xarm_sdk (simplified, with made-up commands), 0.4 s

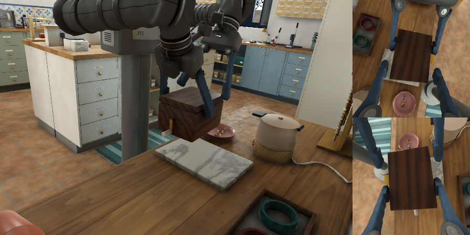R 644 -266 1003, -16 43 -89, 96 27 -4, 122. L 629 -195 1032, 6 -45 -89, -98 -21 4, 124. Camera 1058 -685 1205, -67 63 -38, 66 75 8
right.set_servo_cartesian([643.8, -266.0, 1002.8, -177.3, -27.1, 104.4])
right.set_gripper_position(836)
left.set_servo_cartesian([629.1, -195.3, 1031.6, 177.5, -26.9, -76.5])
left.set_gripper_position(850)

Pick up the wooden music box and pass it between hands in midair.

right.set_servo_cartesian([643.8, -266.0, 1004.8, -177.4, -27.4, 104.4])
right.set_gripper_position(771)
left.set_servo_cartesian([631.6, -211.8, 1003.0, 177.5, -26.9, -76.7])
